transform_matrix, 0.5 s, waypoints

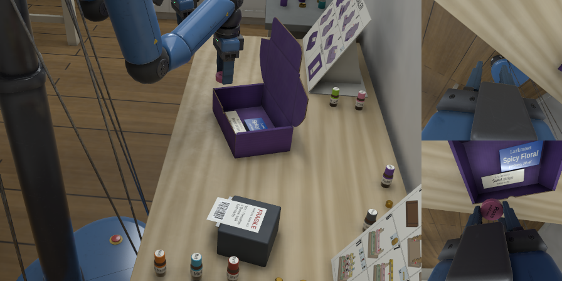R 419 -5 158, -1 0 -100, -14 -99 0, 48. L 431 358 138, 9 -1 -100, 0 -100 1, 41. Base. Camera -112 -1176 851, 32 75 -58, 93 -37 2
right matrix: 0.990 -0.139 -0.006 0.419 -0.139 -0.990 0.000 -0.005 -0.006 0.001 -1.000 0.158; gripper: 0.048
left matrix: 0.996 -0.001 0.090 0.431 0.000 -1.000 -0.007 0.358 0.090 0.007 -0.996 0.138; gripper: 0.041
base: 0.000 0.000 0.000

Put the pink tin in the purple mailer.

right matrix: 0.990 -0.139 -0.005 0.474 -0.139 -0.990 -0.001 -0.009 -0.005 0.002 -1.000 0.121; gripper: 0.043
left matrix: 0.740 -0.665 0.104 0.496 -0.644 -0.744 -0.177 0.260 0.195 0.064 -0.979 0.161
